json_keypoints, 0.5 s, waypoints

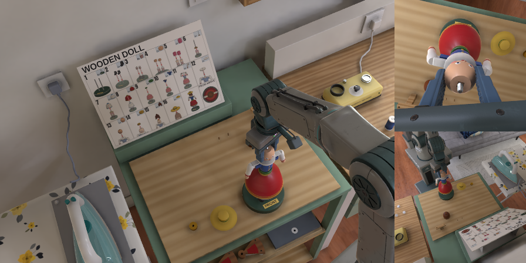R 459 -57 275, -1 1 -100, -7 100 1, 39. Camera 71 355 1201, 50 -28 -82, -60 -79 -10
{"arm": {"points": [460.1, -57.7, 394.7, 461.0, -86.3, 274.5, 456.7, -27.5, 274.9]}}

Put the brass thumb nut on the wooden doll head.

{"arm": {"points": [460.0, -57.4, 412.5, 461.5, -92.5, 292.3, 456.3, -20.8, 292.8]}}
